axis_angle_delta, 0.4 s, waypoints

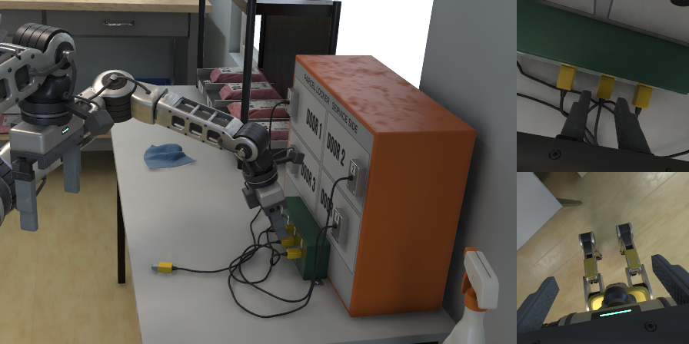R 279 -9 330, 0 0 -100, 0 -100 0, 110. L 513 494 75, 31 17 -94, 47 -88 0, 29. Base. Camera 720 -813 782, -18 90 -40, 97 22 7

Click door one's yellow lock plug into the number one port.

right position: 0.0 0.0 0.0
left position: -5.4 -3.3 2.0; rotation: -0.01 0.00 1.00 30.4; gripper: 2.9
base: 0.0 0.0 0.0
